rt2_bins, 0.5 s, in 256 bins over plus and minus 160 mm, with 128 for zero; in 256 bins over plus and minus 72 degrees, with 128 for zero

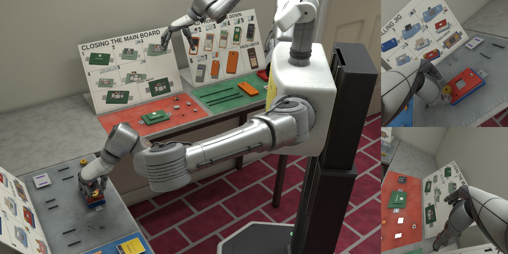R 483 -474 242, 0 0 -100, 100 0 0, 104, tips 9 -10 133, 25 112 135, 7 113 135, -11 113 131. L 681 235 51, 0 -2 -100, -86 -51 1, 14, tips 15 -30 134, 16 -71 135, 7 -48 68, -10 -46 60. Base. Camera 278 1295 1096, 7 -81 -58, -100 -9 1

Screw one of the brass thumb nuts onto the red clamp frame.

0 128 127 128 128 128 128 0 128 128 128 128 128 128 128 128 128 128 128 128 127 127 128 128 128 211 255 129 117 125 130 138 126 128 129 136 128 130 135 128 128 128
